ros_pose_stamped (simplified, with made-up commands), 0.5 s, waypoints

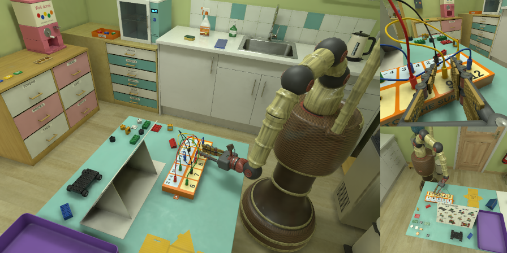R 544 356 71, 91 -36 -22, -37 -93 0, 30. Base. Camera 356 1229 887, 23 -76 -60, -94 -33 6
pose: {position: {x: 0.5444, y: 0.3558, z: 0.0710}, orientation: {x: 0.768, y: -0.147, z: 0.613, w: 0.116}}
gripper: {position: 0.0305}
base: {forward: 0.0000, left: 0.0000, turn_left: 0.000}

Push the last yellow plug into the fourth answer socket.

pose: {position: {x: 0.4864, y: 0.3777, z: 0.1440}, orientation: {x: 0.857, y: -0.164, z: 0.479, w: 0.092}}
gripper: {position: 0.0704}
base: {forward: -0.0001, left: 0.0000, turn_left: 0.000}
